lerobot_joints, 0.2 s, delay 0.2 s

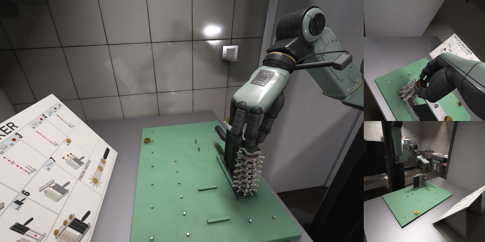R joints -12 -4 132 13 -93 -17, 468 144 190, 0 -1 -100, 83 55 0, 28, tips 20 33 148, 31 80 150, 8 79 149, -13 49 79. Torso joints 816. Base. Camera 631 481 422, 2 -89 -46, -100 0 -4
{"j1.pos": -11.6, "j2.pos": -4.0, "j3.pos": 131.7, "j4.pos": 12.6, "j5.pos": -92.7, "j6.pos": -17.2, "grip.pos": 24, "thumb_x.pos": 19.8, "thumb_y.pos": 32.7, "thumb_z.pos": 148.4, "index_x.pos": 31.2, "index_y.pos": 80.0, "index_z.pos": 150.3, "middle_x.pos": 7.7, "middle_y.pos": 79.3, "middle_z.pos": 149.4, "ring_x.pos": -13.3, "ring_y.pos": 48.5, "ring_z.pos": 79.1, "t1.pos": 815.6, "forward.pos": 0.0, "left.pos": 0.0, "turn_left.pos": 0.0}

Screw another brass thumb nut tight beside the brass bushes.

{"j1.pos": -3.8, "j2.pos": 3.7, "j3.pos": 123.0, "j4.pos": 33.6, "j5.pos": -105.1, "j6.pos": -48.0, "grip.pos": 24, "thumb_x.pos": 19.9, "thumb_y.pos": 32.2, "thumb_z.pos": 148.5, "index_x.pos": 31.2, "index_y.pos": 80.1, "index_z.pos": 150.3, "middle_x.pos": 7.7, "middle_y.pos": 79.4, "middle_z.pos": 149.4, "ring_x.pos": -13.3, "ring_y.pos": 48.8, "ring_z.pos": 78.9, "t1.pos": 815.6, "forward.pos": 0.1, "left.pos": 0.0, "turn_left.pos": 0.0}
